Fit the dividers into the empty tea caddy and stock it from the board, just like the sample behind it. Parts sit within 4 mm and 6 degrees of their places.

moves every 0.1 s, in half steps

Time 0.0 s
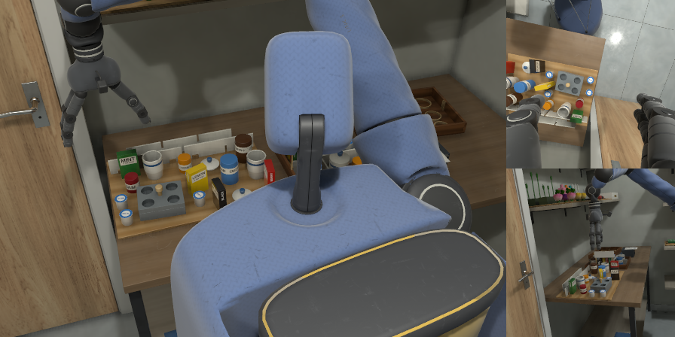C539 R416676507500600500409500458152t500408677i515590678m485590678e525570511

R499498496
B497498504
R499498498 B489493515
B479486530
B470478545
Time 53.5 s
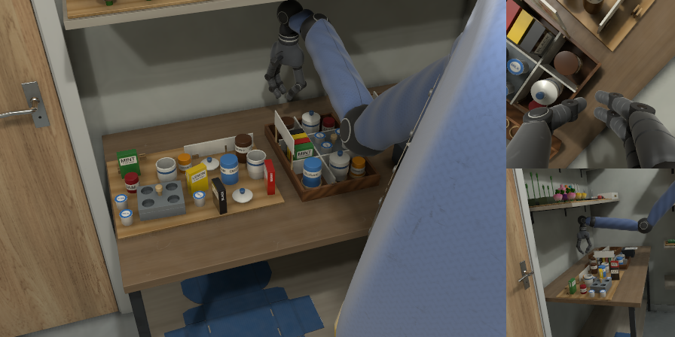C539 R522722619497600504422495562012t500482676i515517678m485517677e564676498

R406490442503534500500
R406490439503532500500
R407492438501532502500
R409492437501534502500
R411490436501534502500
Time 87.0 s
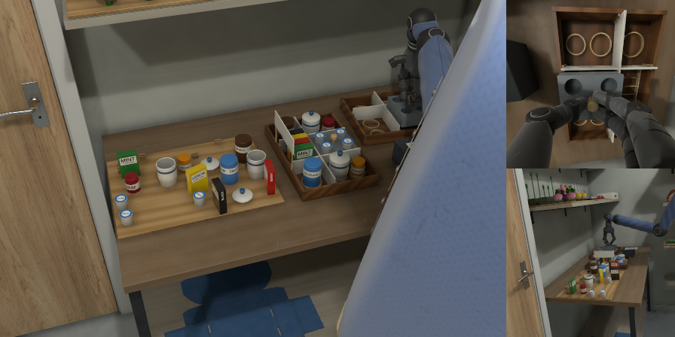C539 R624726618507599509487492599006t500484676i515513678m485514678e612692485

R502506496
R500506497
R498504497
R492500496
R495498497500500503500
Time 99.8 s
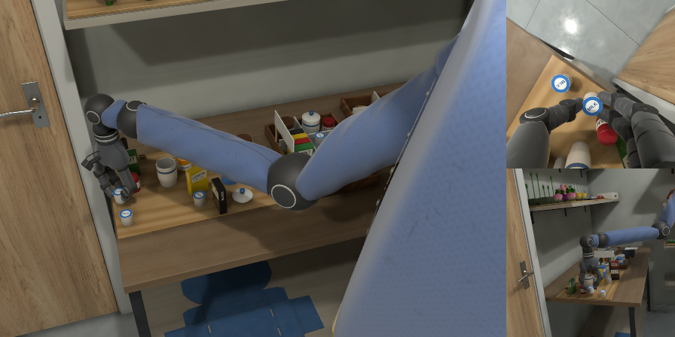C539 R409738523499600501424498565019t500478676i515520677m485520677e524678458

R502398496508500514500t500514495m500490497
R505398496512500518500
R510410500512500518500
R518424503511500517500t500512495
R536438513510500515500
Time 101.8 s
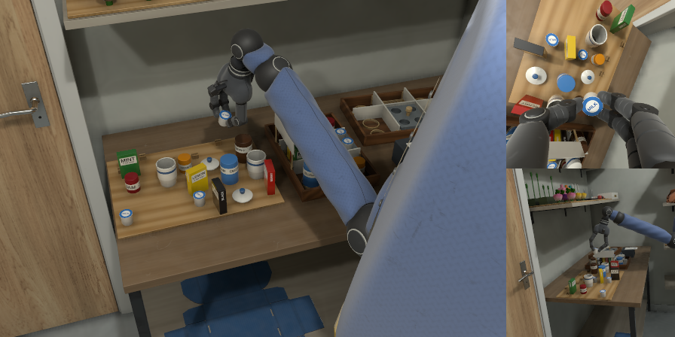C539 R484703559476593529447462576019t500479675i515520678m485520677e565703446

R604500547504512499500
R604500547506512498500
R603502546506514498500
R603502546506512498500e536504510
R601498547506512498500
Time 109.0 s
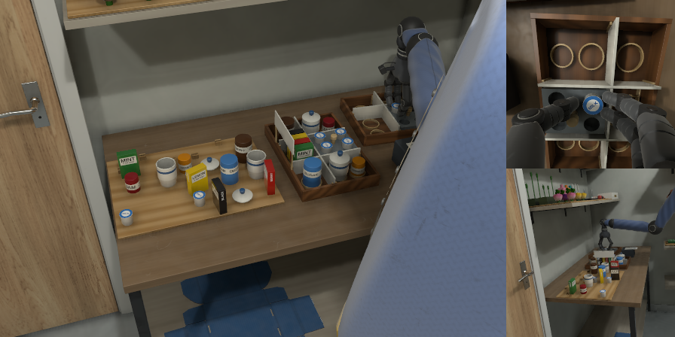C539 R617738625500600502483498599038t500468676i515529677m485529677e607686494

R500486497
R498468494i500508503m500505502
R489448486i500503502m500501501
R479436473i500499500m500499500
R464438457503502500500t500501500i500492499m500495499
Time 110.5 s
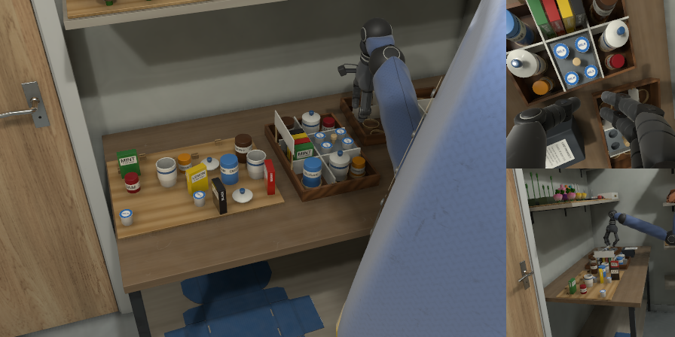C539 R577717584498599517510484598034t500471676i515528678m485528678e594706455

R414486420503518508500e485516443
R412484422502518509500e492512448
R411484423502518509500e491510453
R412484427502518512500e493508459
R408484430502518512500e493508465
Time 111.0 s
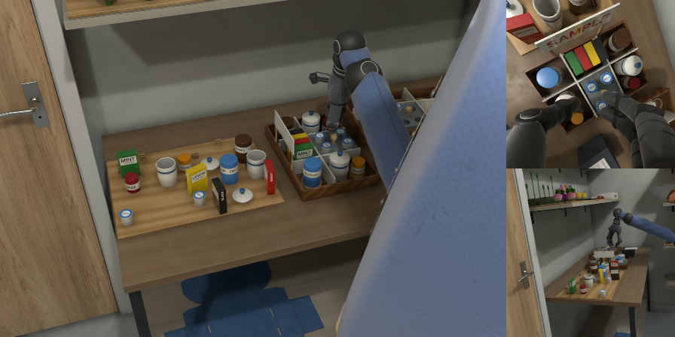C539 R554713564494598521527482594034t500471676i515528678m485528678e593709441

R407484431500518510500e490506472
R405484432499518511500e488504479
R403484436497518512500e485502484
R402484438497518512500e483500488
R401482440496518511500e479498493
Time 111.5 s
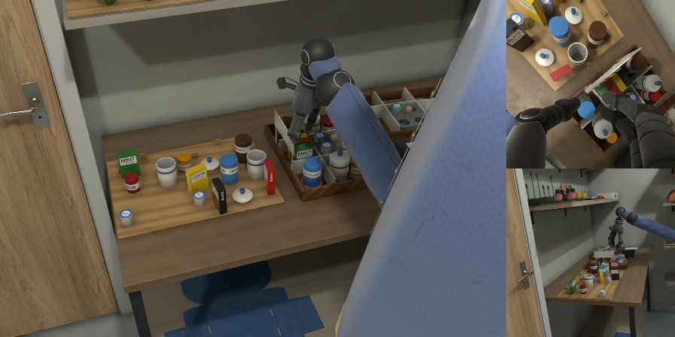C539 R529709548489597522544485588034t500471676i515528678m485528678e593710436

R400482442496518511500e476498499
R398484446496518511500e470498504
R396484447496516511500e465496507
R395482451494516512500
R394482454493516511500
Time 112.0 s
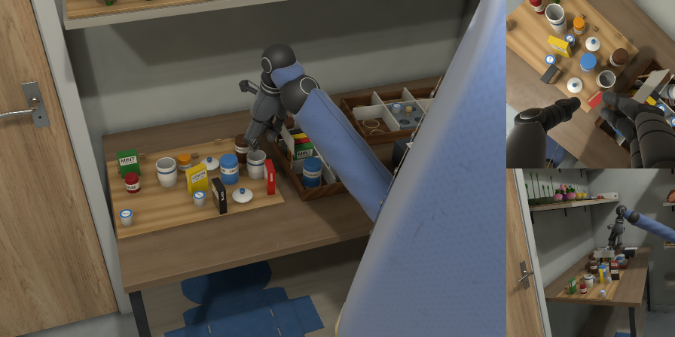C539 R502706534484596521559492581034t500471676i515528678m485528678e588709438

R394482454492518509500
R394482457493518508500
R392482458493516508500
R390482462492516509500
R389482463491516507500
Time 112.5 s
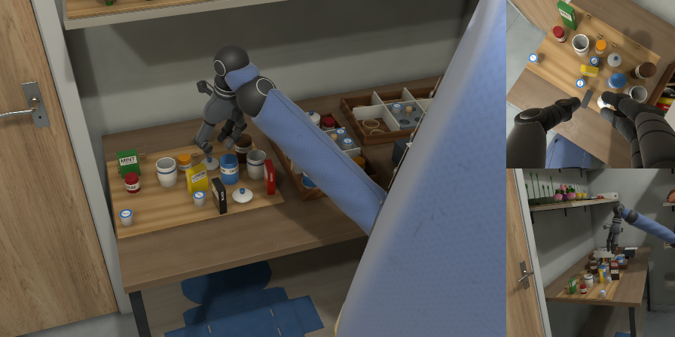C539 R477702524481597518570500572034t500471676i515528678m485528678e576706446

R390482465492518506500
R391484466494518505500
R391490466492516503500
R390496468490516503500
R388504469490516500500
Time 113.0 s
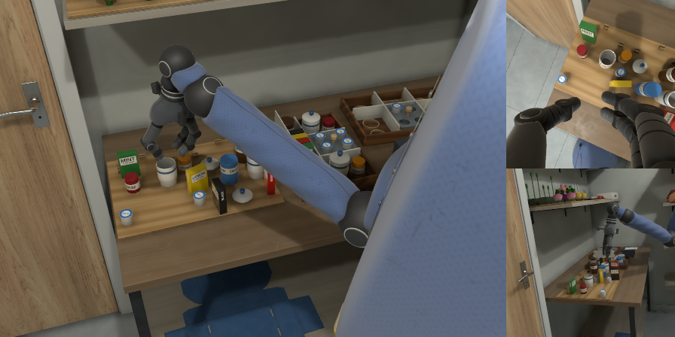C539 R445700515481597513581508558034t500471676i515528678m485528678e558699452

R390514470490514497500
R392524473491512495500
R402534476491508492500
R417542479491504489500
R441550483493500491500
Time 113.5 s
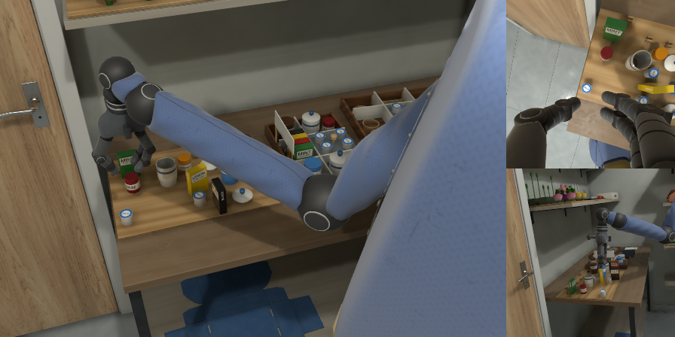C539 R421706509488599507587507549034t500471676i515528678m485528678e536688454

R467556491494500489500
R488570494494500489500
R496586498495500491500
R500594497497500492500
R500586497499500496500
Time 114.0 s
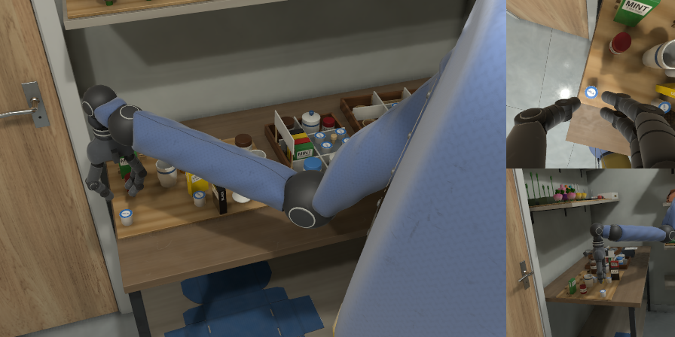C539 R414728508499600501587500549034t500471676i515528678m485528678e530685453

R500568497
R502552496500500500500
R502530499
R502510499
hold
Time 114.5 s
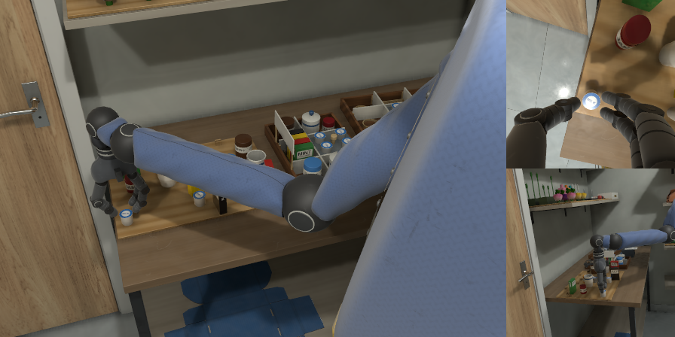C539 R414740508500600500587500549034t500471676i515528678m485528678e530686450

hold
R500498497
R499504496
R501510494
R502520496
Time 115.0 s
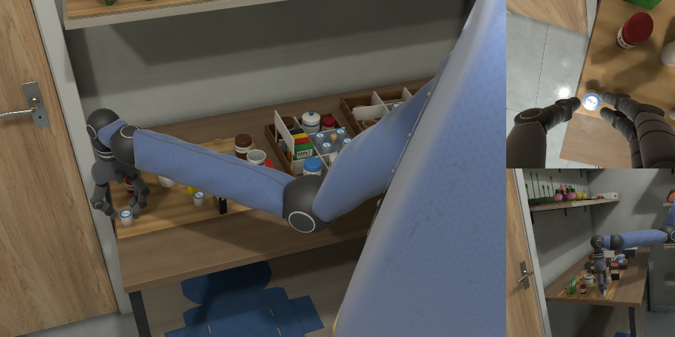C539 R414741507500600500587500549034t500471676i515528678m485528678e530686450

R500528497
R499520498
hold
hold
Rt500504500i500497500m500497500
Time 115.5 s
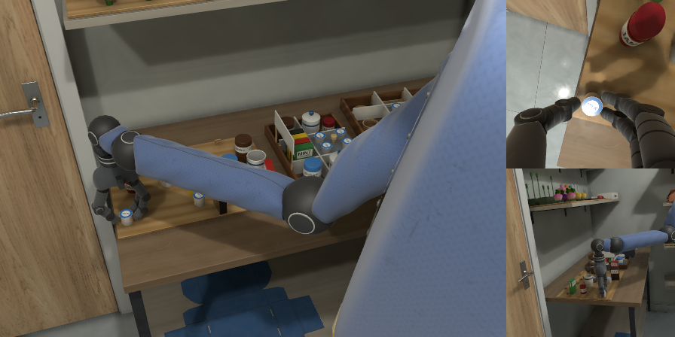C539 R414746508500600500587500549034t500471676i515528678m485528678e530686449

Ri500496500m500496500
Rt500505500i500496500m500496500
Rt500504500i500496500m500496500
Rt500503500i500496500m500496500
Rt500506498i500496499m500496499
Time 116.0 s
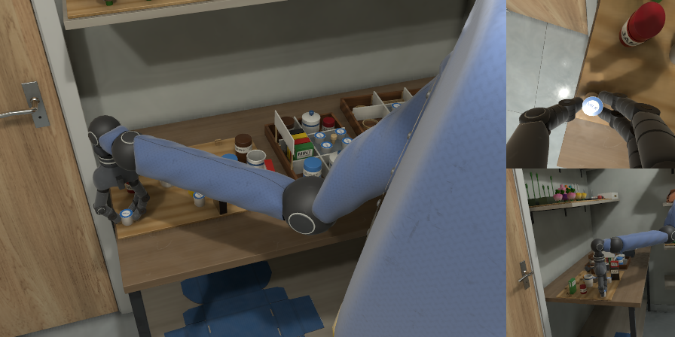C539 R414746508500600500587500549023t500477677i515522678m485523678e530686449

Rt500515494i500489496m500489496
Rt500522490i500484494m500484494
Rt500518492i500486495m500485495
Rt500517493i500485495m500485495
hold
hold
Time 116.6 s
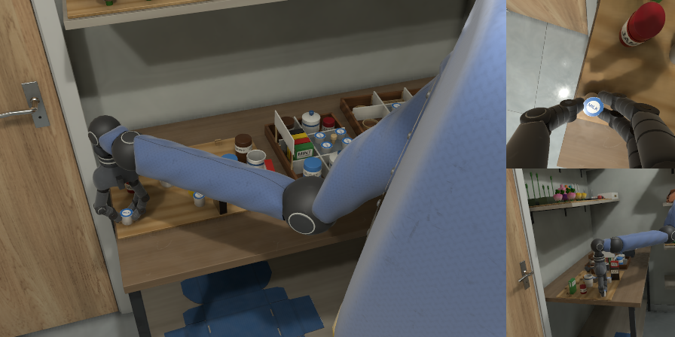C539 R414746508500600500587500549019t500480675i515521677m485521677e530686449

R500480497i500486495
R500458497
R502432499501500502500t500516494
R502412499
R500400497502500503500
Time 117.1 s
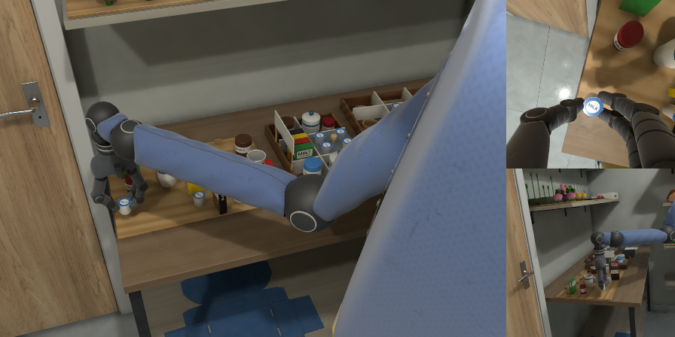C539 R414736508499600501587500549019t500480675i515521677m485521677e531686452

R502396496502500506500e496496508
R508406497505500509500
R519416498506500511500t500516494i500487496m500487496
R537430501506500511500
R556440506506502511500t500515494
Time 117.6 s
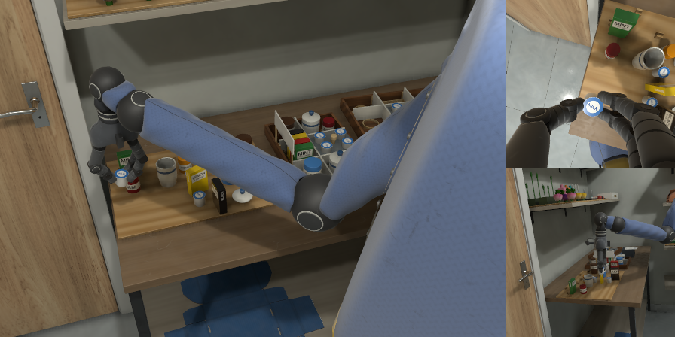C539 R418711508490599506587505549019t500480675i515521677m485521677e536689453

R577456510505506509500i500488496
R592466513505510509500t500514495m500488496
R604484515503514508500
R608498517502518506500
R611506517501520504500t500513495i500489496e584532490
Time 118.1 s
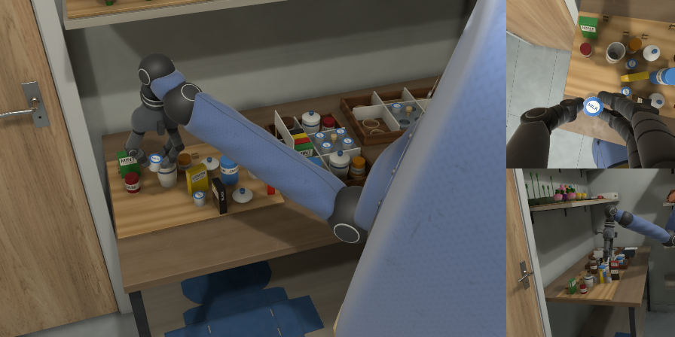C539 R442704512482598511591512541019t500480676i515521677m485521677e557698454

R612508518500520503500m500489496
R609508518500520503500
R609508521501520502500
R610508522501520502500
R610508525500520500500
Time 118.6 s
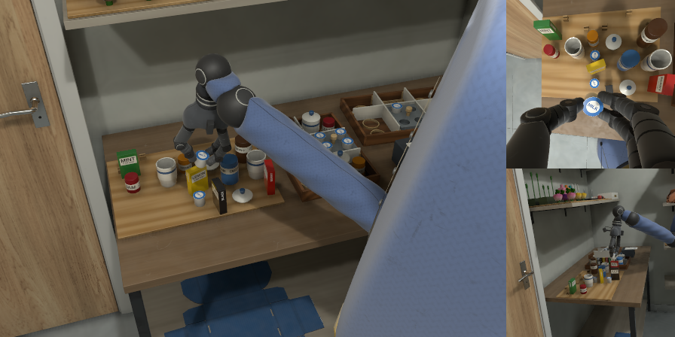C539 R467706517481597515595515526019t500480676i515521677m485521677e579705451

R607508525500520500500
R606506528500522500500
R608506529502522499500
R606506531500520497500
R604506535500520497500
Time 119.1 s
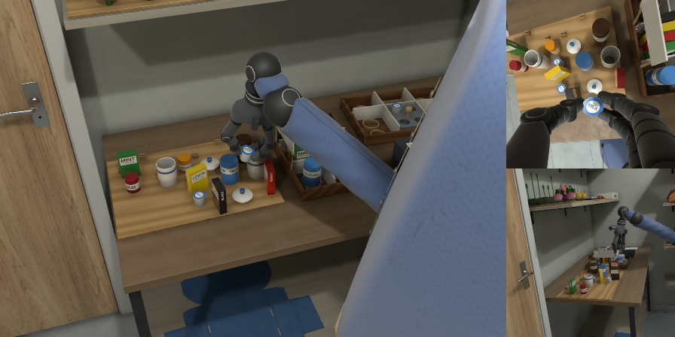C539 R498708526483597518599516506019t500480676i515521677m485521677e600708448

R603504536499520498500
R602506539500520497500e551502487
R601504540502520499500e547502488
R600506543502522499500e546500494
R600506546500522497500e542498498
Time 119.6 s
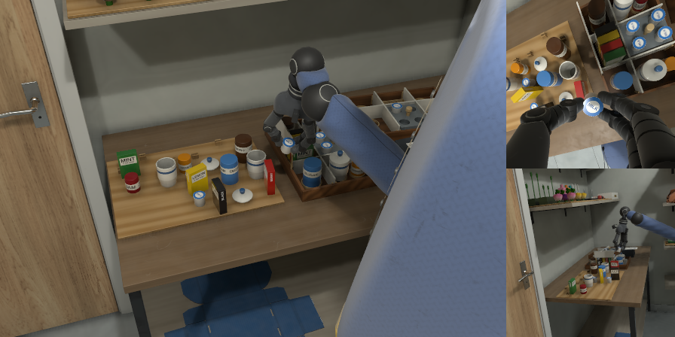C539 R525710537486597521598516488019t500480676i515521677m485521677e613709444

R597504548500520497500e535496503
R597504551500520497500t500512496e531494506
R595506555498520497500
R593506556498520497500
R592504557500522497500
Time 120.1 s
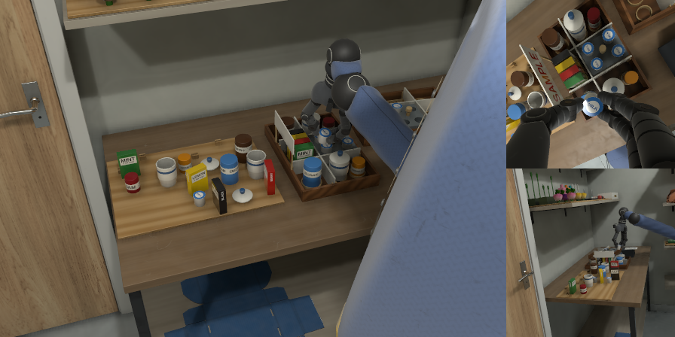C539 R550712552491597520594515470019t500479676i515521677m485521677e619708445

R591504560500522497500
R590504561498520497500i500490497m500490497
R588504563498520497500t500512496
R586502567498520497500
R586502570499520498500
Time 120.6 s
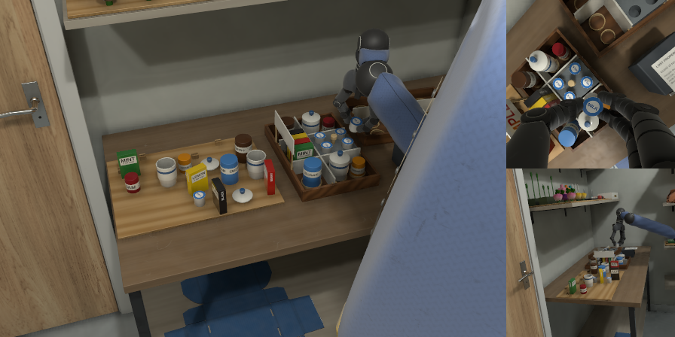C539 R574714569496598519587513453019t500479676i515521677m485521677e623706451

R585504568497520500500
R585504568496520498500
R582502571496518498500t500510496i500491497m500491497
R583502572496518498500
R583504572494518499500
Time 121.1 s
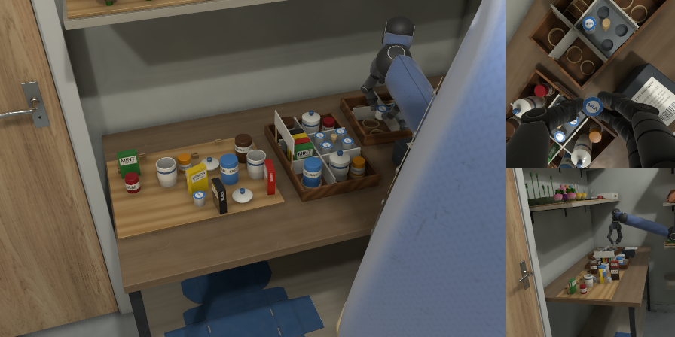C539 R596716588499599515578510438019t500479676i515521677m485521677e623701464

R581504573494518499500
R576512570493514498500
R571522566493510498500
R560536557492506499500
R546546542492502499500
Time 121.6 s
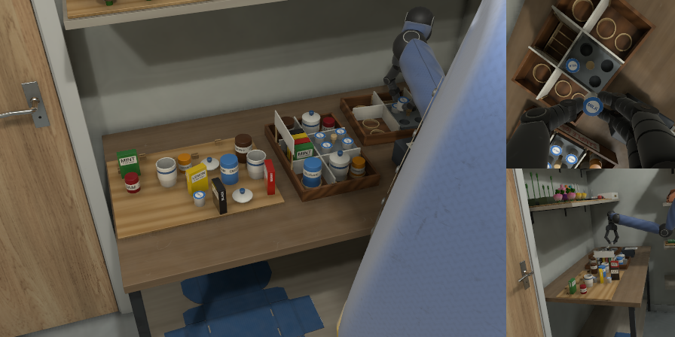C539 R614721605500600508571506429019t500479676i515521677m485521677e622694479

R528554526492500499500
R516554513493500498500
R505542503494500499500
R502528499497500500500
R500514497
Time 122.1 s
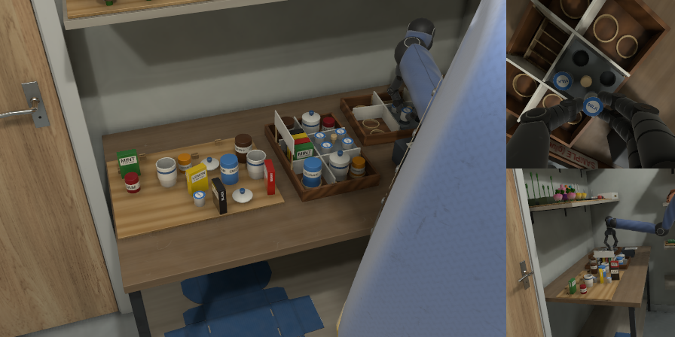C539 R620734610500600500570500429019t500479676i515521677m485521677e618692484

hold
hold
hold
R498496497
R498498497
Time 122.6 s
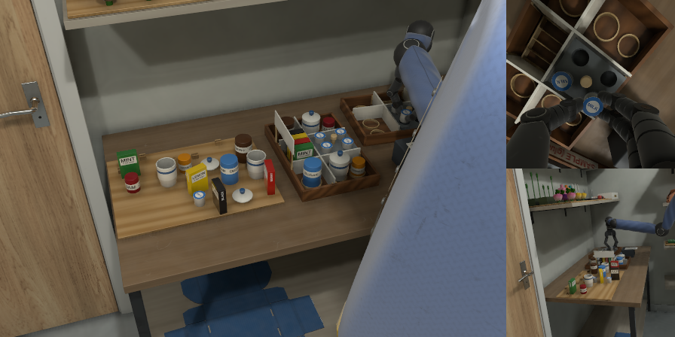C539 R619735610500600500570500429019t500479676i515521677m485521677e618692484

R499500496499500498500
R499502496
R500504497
R500506497
R500506497
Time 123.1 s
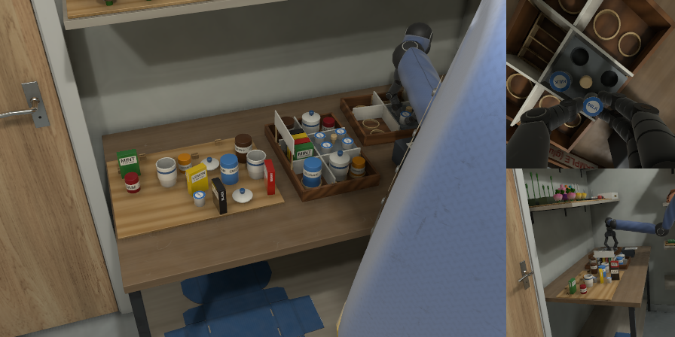C539 R619737610501600499570499429019t500479676i515521677m485521677e618692484

R500506497
R500506497
R500506497
hold
R500500497t500511496m500490496
Ri500490496m500489496
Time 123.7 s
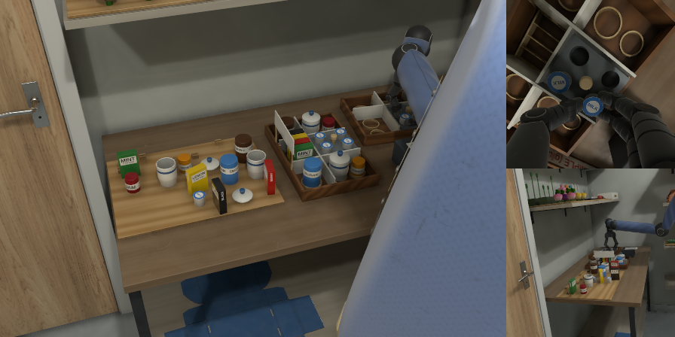C539 R619739610501600500570499429019t500479676i515521677m485521677e617692484

Rt500512496
Ri500489496
R500496497
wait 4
R500496497
hold
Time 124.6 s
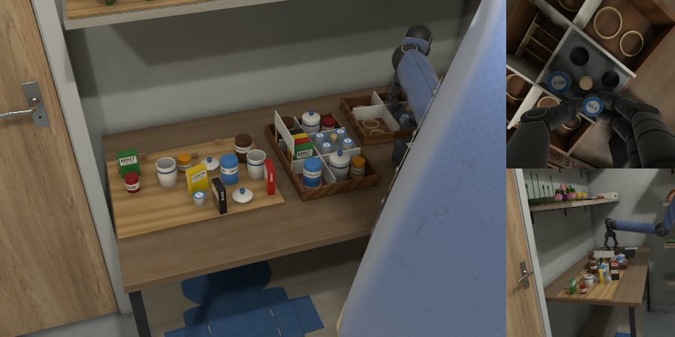C539 R619739610501600500570499429019t500479676i515521677m485521677e617692484

hold
Rt500509497i500493498m500492498
Rt500503499i500498499m500498499
Rt500499500i500501500m500501500
Rt500498500i500502500m500502500
Rt500496500i500503500m500503500
Rt500495500i500504500m500504500
Rt500491500i500507500m500507500
Rt500491500i500505500m500505500
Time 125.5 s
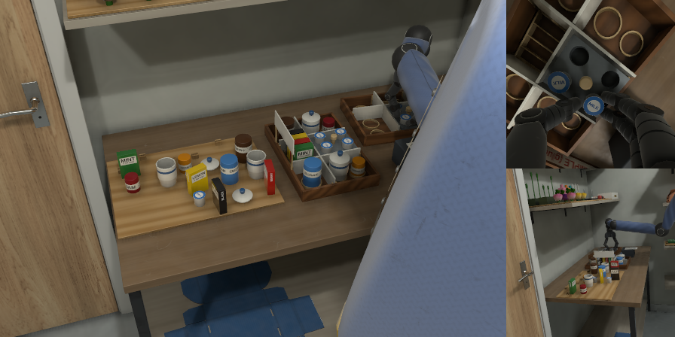C539 R619739610501600500570499429034t500471676i515528678m485528678e617692484

Rt500492501
Rt500494501
hold
Rt500495501
hold
Rt500496502
hold
R498492497
R496478495507500499500
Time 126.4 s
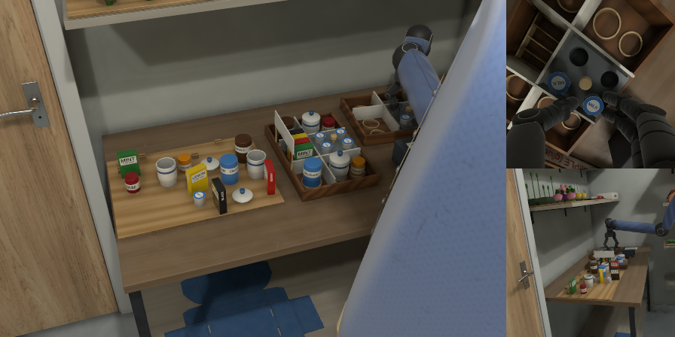C539 R619739610501600500570499429040t500468677i515530678m485530678e617692484

R494458492512500498500
R485442481512498498500
R475436472510494500500t500501499i500501500
R460444463510484500500t500509497i500496499m500496499
R455456459509474498500t500506499i500498500m500498500
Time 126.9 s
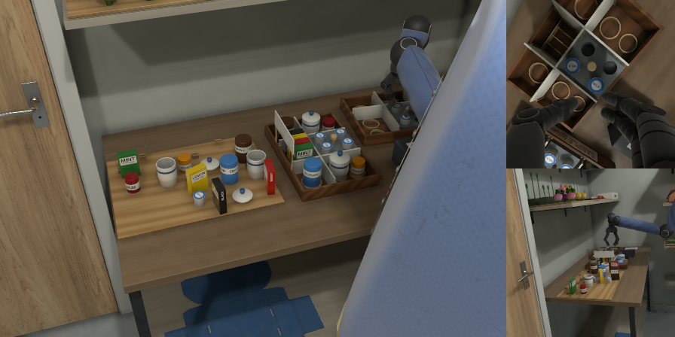C539 R612725604502599511575506434036t500469676i515528677m485528677e621696476

R453472461506468498500t500510498i500494499m500494499
R461484464503464498500t500499501i500501501m500501501
R464490467503462498500t500507498i500495499m500494499
R464492467503462495500t500497501i500502501m500502501
R464492467503462495500
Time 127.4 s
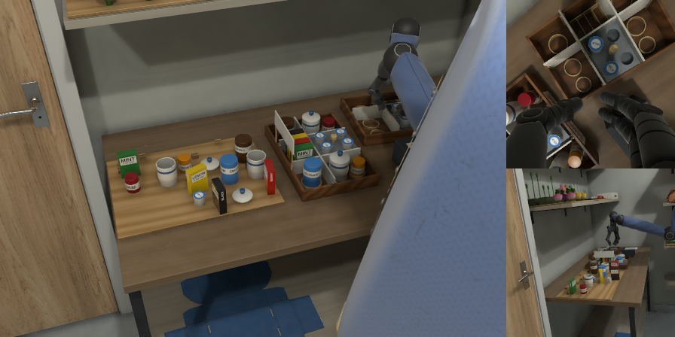C539 R603722597501599515591505459027t500475675i515525677m485525677e619700467

R465490469502462496500
R465490469502462496500
R465490469503462495500
R464492467503462495500
R462490469502462496500
